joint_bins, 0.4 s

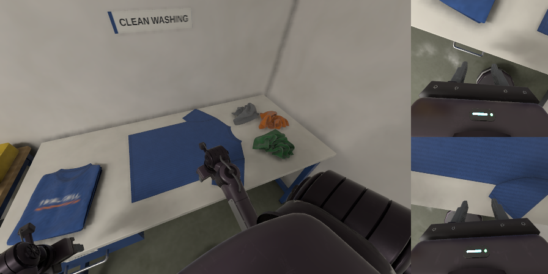R joints -12 -6 11 119 -5 -91 -8, 426 -269 922, 26 0 -97, 0 -100 0, 55. L joints -9 -4 10 116 -1 -91 -10, 445 271 923, 26 0 -97, 0 -100 0, 55. Torso joints 844. Base. Head -35 45. Camera 120 -45 1557, 58 -41 -71, -57 -82 0

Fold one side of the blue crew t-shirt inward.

126 128 127 130 128 128 129 127 126 127 129 130 128 128 127 128 128 194 80 98 128 128
